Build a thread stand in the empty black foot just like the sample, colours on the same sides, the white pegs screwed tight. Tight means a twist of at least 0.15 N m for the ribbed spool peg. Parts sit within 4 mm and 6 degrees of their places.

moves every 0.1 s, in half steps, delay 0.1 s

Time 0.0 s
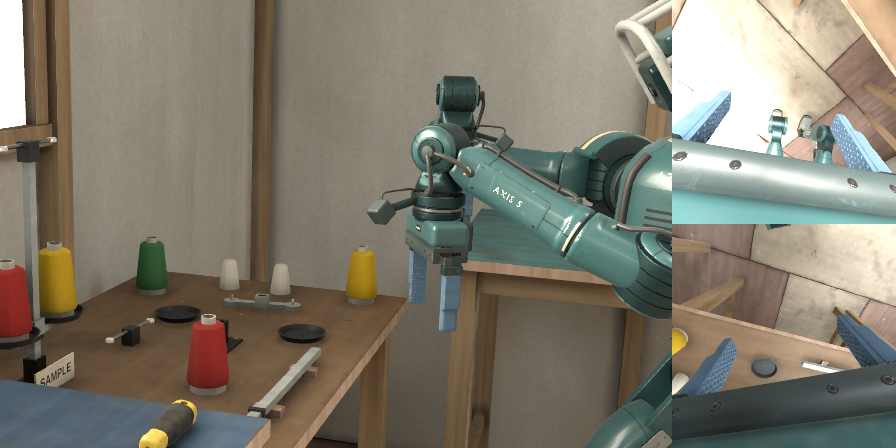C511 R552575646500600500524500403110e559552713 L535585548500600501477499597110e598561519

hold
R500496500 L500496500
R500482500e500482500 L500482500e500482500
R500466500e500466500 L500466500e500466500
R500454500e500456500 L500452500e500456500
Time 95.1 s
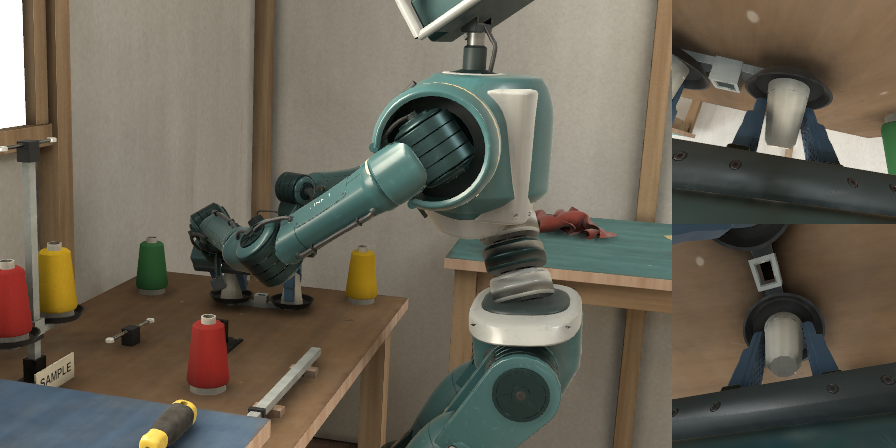C511 R484627705500600500519500598039e538570757 L454623713512572569402499518037e479580607

hold
R497500501500502500519
hold
hold
hold
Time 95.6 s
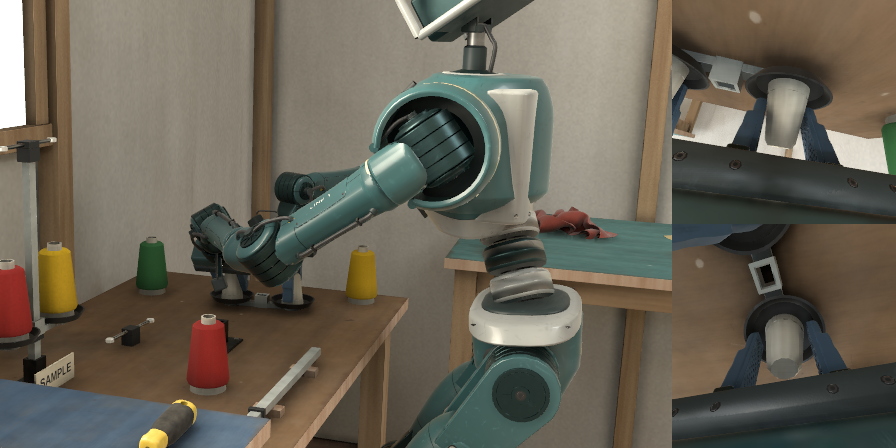C511 R483627705500600500520500598054e538570757 L454623713512572569402500518037e479580607

hold
hold
L498500499500500500520
hold
hold
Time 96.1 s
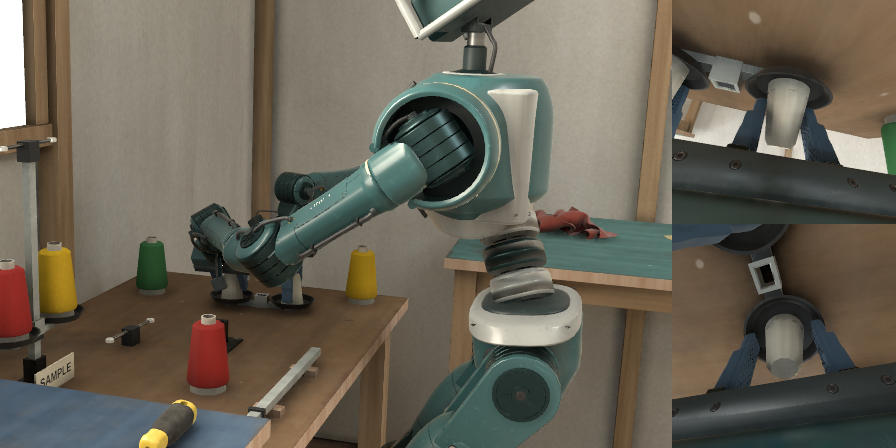C511 R483627705500600500520500598058e538570757 L454623713512572569402500517042e479580607

hold
hold
hold
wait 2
R500474500 L498478486e485492480
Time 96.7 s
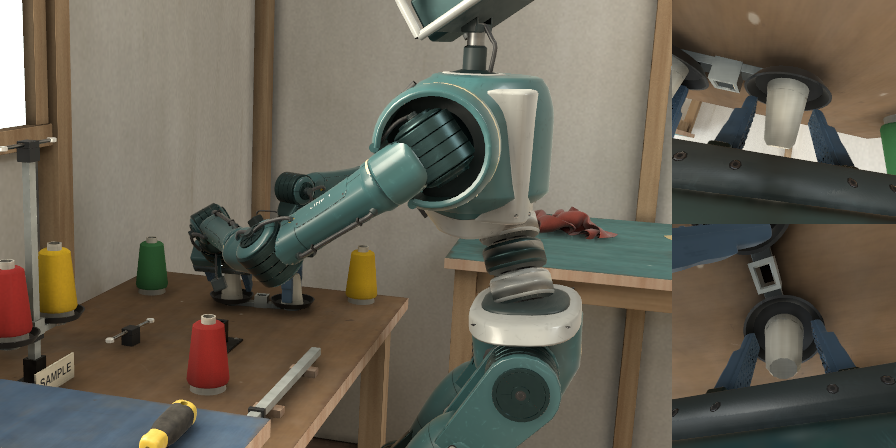C511 R483627705500600500520500598058e538570757 L454623713512572569402500517057e479580607

R499446502499496502500 L495456469
R496432505491480505500 L498450454498508508500
R489434510483460507500 L502458450496522518500
R475448524474438512500 L508474446492544536500
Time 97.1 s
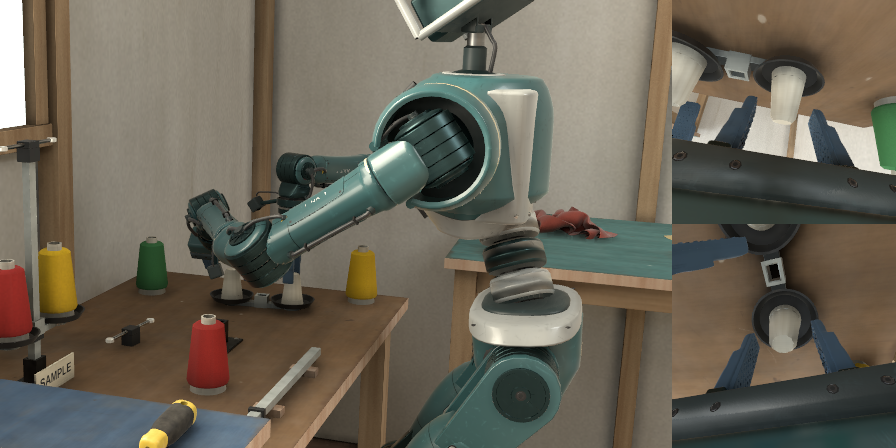C511 R483616706498600495510505599058e539566759 L453614705512573568402496522057e476578600

R464468534467422517500 L513492446491564551500
R455488543465420526500 L513502446490570557500
R451502545466424533508 L513504446490570557500
R451508547468426538500 L514504444490572553500e480470464
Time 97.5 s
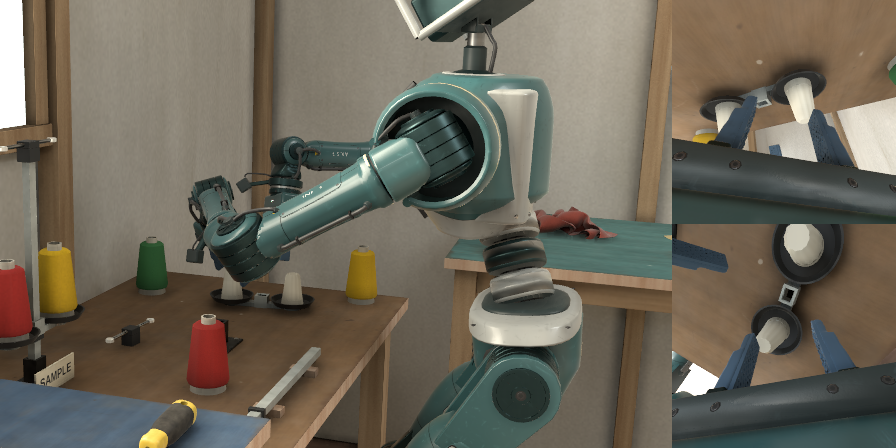C511 R474610713494595469455525586058e545561763 L456612694510582557430466562057e471574591

R451510550470426543500 L516504443488574548503
R451508552470430548500 L516502439485578546500
R451508552473434551500 L518502435484582548500
R459506544477444547500 L519504434484588543500
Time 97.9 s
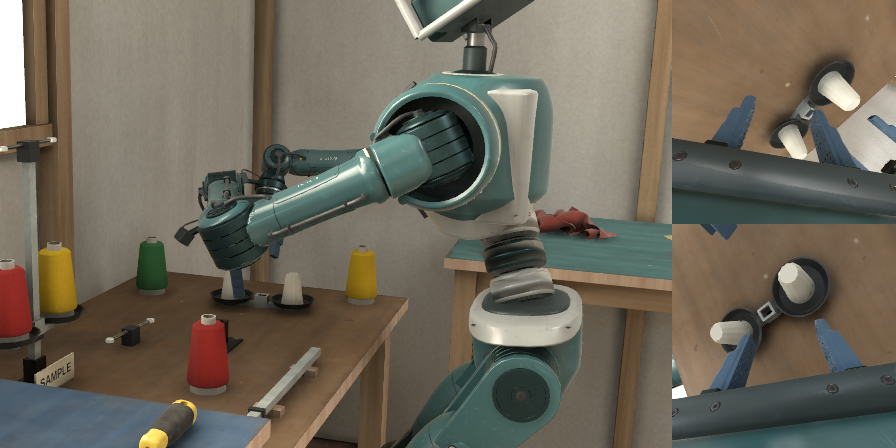C511 R464612724489582443412518544066e546563763 L459613681507590544490457590060e468568583

R469504532484458537500 L519504434482590538500
R481502520490474524500 L519502434481590535500e487462472
R494502508 L519500434482590533500e489462472
L518500435482592529500e490462475
